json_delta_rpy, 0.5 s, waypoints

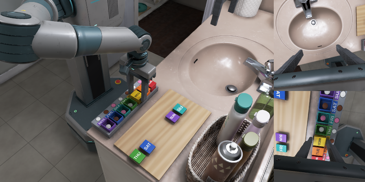R 484 -157 55, 0 0 -100, -99 -10 0, 54. L 550 283 243, 0 0 -100, 0 -100 0, 128. Camera 899 -579 726, -47 48 -74, 71 70 0

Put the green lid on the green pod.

{"right": {"position": {"x": 33.9, "y": -34.3, "z": 30.0}, "rotation": {"roll": 0.0, "pitch": 0.0, "yaw": -0.1}}, "left": {"position": {"x": -0.3, "y": 0.1, "z": 0.1}, "rotation": {"roll": 0.0, "pitch": -0.1, "yaw": 0.0}}}
